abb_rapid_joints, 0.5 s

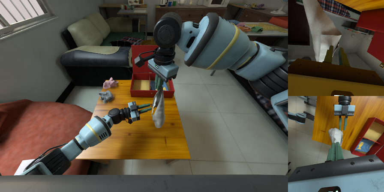R joints 124 21 -79 93 93 -101 131, 516 -63 933, 0 1 -100, 85 53 0, 2. L joints 60 20 -51 75 137 -35 -105, 551 -31 719, 30 -95 0, 95 30 0, 19. Torso joints 330. Base. Head 0 50. Camera 216 0 1226, 64 0 -77, 0 -100 0
T_ROB_R: MoveAbsJ [124.0,20.9,-78.9,93.0,92.6,-101.1,130.5], vmax, fine, tool0;
T_ROB_R: g_MoveTo 1.7;
T_ROB_L: MoveAbsJ [60.2,19.8,-50.9,75.4,136.7,-34.6,-105.3], vmax, fine, tool0;
T_ROB_L: g_MoveTo 19.0;
Set_torso [330.1];
Set_base [0.0,0.0,0.0];
Set_head [-0.1,50.0];

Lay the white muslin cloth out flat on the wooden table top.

T_ROB_R: MoveAbsJ [124.0,20.9,-78.9,93.0,92.6,-101.1,130.6], vmax, fine, tool0;
T_ROB_R: g_MoveTo 0.1;
T_ROB_L: MoveAbsJ [61.3,17.2,-51.1,73.0,135.8,-34.3,-105.2], vmax, fine, tool0;
